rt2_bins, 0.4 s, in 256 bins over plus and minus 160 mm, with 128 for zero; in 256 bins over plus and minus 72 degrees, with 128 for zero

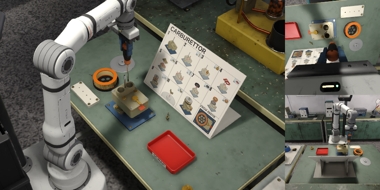R 450 165 284, 0 -1 -100, -6 100 -1, 31. Base. Camera -184 -829 1292, 40 55 -73, 81 -58 0

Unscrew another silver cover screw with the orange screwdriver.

0 130 130 128 127 127 41 255 128 128 128
